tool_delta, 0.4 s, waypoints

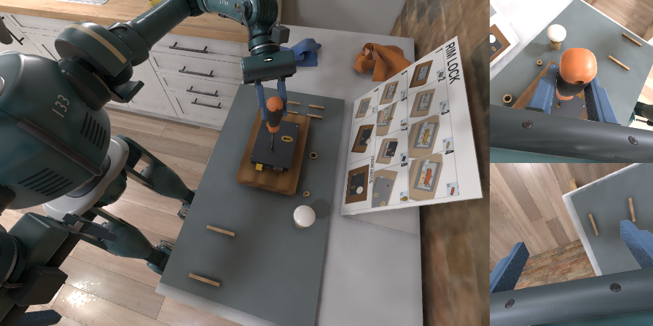R -268 360 18, 1 100 1, 44 -1 90, 110. L 34 415 345, 12 61 -79, -99 0 -15, 33. Base. Camera 656, -7 88 47, 100 7 0

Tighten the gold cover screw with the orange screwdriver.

R500500500 L497500501489500509468 B500500500
